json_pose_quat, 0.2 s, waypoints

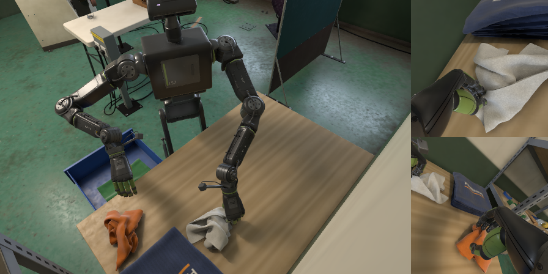R 469 -304 966, 24 2 -97, 97 9 24, 40, tips 15 20 124, 21 75 125, 4 74 125, -13 75 122, -28 77 109. L 638 45 826, -9 0 -100, -100 1 9, 0, tips 17 -37 124, 25 -52 125, 5 -53 126, -12 -47 122, -28 -49 109. Base. Camera 1046 -118 1849, -64 14 -76, 26 96 -5
{"right": {"position": [0.469, -0.304, 0.966], "rotation": [0.082, 0.667, 0.735, 0.089], "gripper": 0.040, "thumb": [0.015, 0.020, 0.124], "index": [0.021, 0.075, 0.125], "middle": [0.004, 0.074, 0.125], "ring": [-0.013, 0.075, 0.122], "little": [-0.028, 0.077, 0.109]}, "left": {"position": [0.638, 0.045, 0.826], "rotation": [0.031, 0.703, -0.710, -0.030], "gripper": 0.000, "thumb": [0.017, -0.037, 0.124], "index": [0.025, -0.052, 0.125], "middle": [0.005, -0.053, 0.126], "ring": [-0.012, -0.047, 0.122], "little": [-0.028, -0.049, 0.109]}, "base": [0.000, 0.000, 0.000]}

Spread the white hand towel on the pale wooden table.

{"right": {"thumb": [0.015, 0.019, 0.124]}, "left": {"position": [0.637, 0.045, 0.834], "thumb": [0.019, -0.071, 0.107], "index": [0.019, -0.036, 0.117], "middle": [0.005, -0.040, 0.120], "ring": [-0.012, -0.048, 0.122]}}
